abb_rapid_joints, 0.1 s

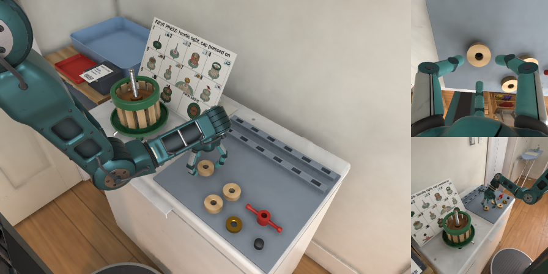R joints 5 10 87 40 -91 99, 451 40 61, 0 0 -100, -20 -98 0, 68, tips 0 -42 153, 37 21 153, -37 21 153. Torso joints 839. Base. Camera 88 -459 789, 42 57 -71, 81 -59 1
MoveAbsJ [4.8,10.0,87.1,39.8,-91.2,99.4], vmax, fine, tool0;
g_MoveTo 68.1;
Set_thumb [0.0,-42.3,152.5];
Set_index [36.7,21.2,152.6];
Set_middle [-36.7,21.2,152.6];
Set_torso [838.9];
Set_base [0.0,0.0,0.0];

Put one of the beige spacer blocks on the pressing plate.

MoveAbsJ [4.0,11.6,84.4,39.8,-89.8,99.3], vmax, fine, tool0;
g_MoveTo 68.5;
Set_thumb [0.0,-42.3,152.0];
Set_index [36.8,21.6,152.0];
Set_middle [-36.7,21.6,152.1];
